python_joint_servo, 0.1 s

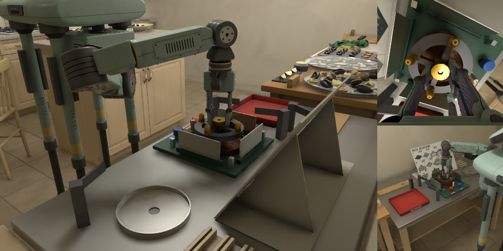R joints 54 109 -72 112 -66 98 127, 645 44 103, 1 0 -100, -90 -43 -1, 35. Torso joints 553. Base. Camera 1113 -643 445, -60 70 -40, 76 64 -2
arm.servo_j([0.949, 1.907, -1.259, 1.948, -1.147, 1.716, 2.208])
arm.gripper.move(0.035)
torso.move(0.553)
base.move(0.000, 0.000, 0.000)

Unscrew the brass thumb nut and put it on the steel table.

arm.servo_j([0.922, 1.847, -1.224, 1.944, -1.182, 1.780, 1.765])
arm.gripper.move(0.026)
